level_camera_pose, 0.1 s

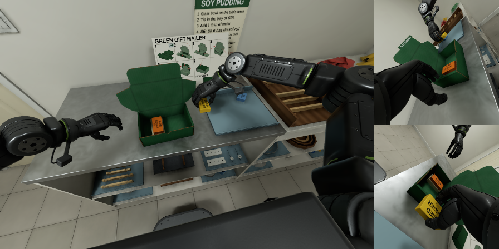R 71 403 428, -4 98 17, -97 1 -24, 40, tips 13 12 105, 18 64 105, 4 64 105, -11 64 102, -23 60 92. L -264 393 271, 7 95 31, -72 27 -64, 40, tips 13 -13 104, 18 -65 105, 3 -65 105, -10 -66 102, -23 -67 92. Base. Head -12 52. Camera 531, 0 79 61, 100 0 0
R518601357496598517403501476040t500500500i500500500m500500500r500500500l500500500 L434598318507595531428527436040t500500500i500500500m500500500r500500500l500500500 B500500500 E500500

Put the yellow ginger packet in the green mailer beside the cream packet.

R496601351495598517403500474025t501519497i499490499m500494499r500498499
